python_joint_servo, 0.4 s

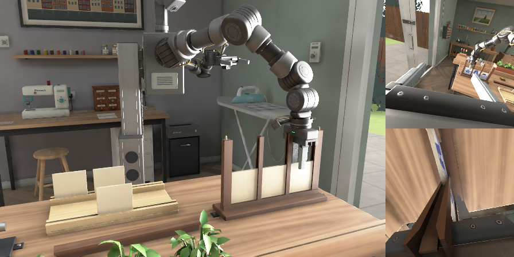R joints -59 122 4 77 -33 27 100, 435 -675 127, 0 0 -100, -20 98 -1, 29. L joints 69 42 -61 143 -30 -32 -86, 443 16 439, 44 -89 -12, -90 -44 -4, 110. Torso joints 801. Base. Camera -54 -1569 461, 15 96 -22, 99 -16 0
right.servo_j([-1.033, 2.135, 0.066, 1.343, -0.580, 0.466, 1.742])
right.gripper.move(0.029)
left.servo_j([1.199, 0.741, -1.063, 2.493, -0.522, -0.562, -1.507])
left.gripper.move(0.110)
torso.move(0.801)
base.move(0.000, 0.000, 0.000)

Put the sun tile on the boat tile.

right.servo_j([-1.026, 2.135, 0.063, 1.345, -0.583, 0.467, 1.740])
right.gripper.move(0.044)
base.move(0.000, 0.000, 0.001)
